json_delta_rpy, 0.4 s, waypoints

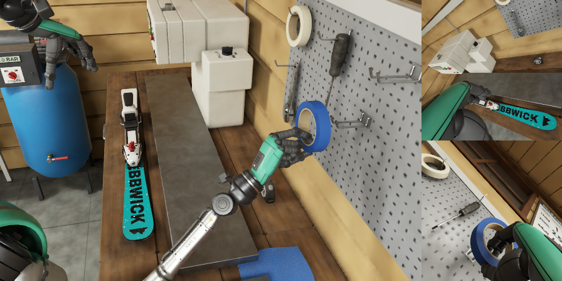R 575 -535 395, 71 -70 -1, 20 19 96, 13, tips 16 32 124, 23 62 125, 6 60 125, -10 43 56, -22 42 51. L 360 -58 530, 0 0 -100, -100 0 0, 96, tips 15 12 123, 21 -106 124, 4 -106 125, -13 -107 122, -28 -104 102. Camera -104 -717 848, 70 45 -55, 54 -84 0

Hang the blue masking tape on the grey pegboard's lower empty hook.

{"right": {"position": {"x": 44.6, "y": -36.0, "z": -4.0}, "rotation": {"roll": 0.0, "pitch": 0.0, "yaw": 0.1}, "grip": 0.00, "thumb": {"thumb_x": 0.5, "thumb_y": 22.5, "thumb_z": -8.7}, "index": {"index_x": -1.9, "index_y": -10.4, "index_z": -3.2}, "middle": {"middle_x": -0.6, "middle_y": -12.7, "middle_z": -5.8}, "ring": {"ring_x": -0.1, "ring_y": 0.2, "ring_z": -0.1}, "little": {"little_x": 0.4, "little_y": 0.0, "little_z": 0.0}}, "left": {"position": {"x": -0.1, "y": 0.2, "z": 0.0}, "rotation": {"roll": 0.0, "pitch": 0.1, "yaw": 0.0}}}
